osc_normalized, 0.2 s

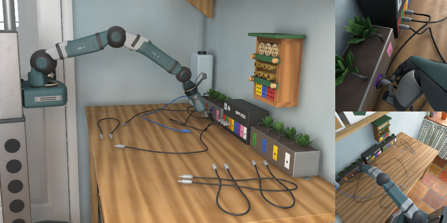R 801 -177 35, 65 42 -64, -14 -75 -64, 0, tips 18 36 105, 18 58 108, 6 43 73. Base. Camera -167 -1844 479, 40 89 -22, 91 -41 2

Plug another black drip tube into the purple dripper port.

[0.000, 0.000, 0.000, 0.000, 0.000, 0.000, 0.99, 0.009, 0.058, -0.049, 0.013, -0.053, -0.053, 0.000, 0.000, -0.010, 0.000, 0.000, 0.000]
